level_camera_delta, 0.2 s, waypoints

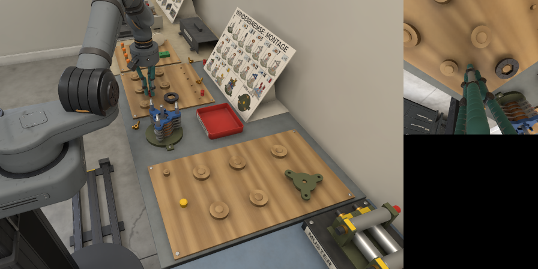R -200 670 974, 0 100 0, 95 0 33, 14. Base. Camera 1549, 1 68 73, 100 -1 0

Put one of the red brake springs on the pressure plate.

R500488499500501500487 B500500500
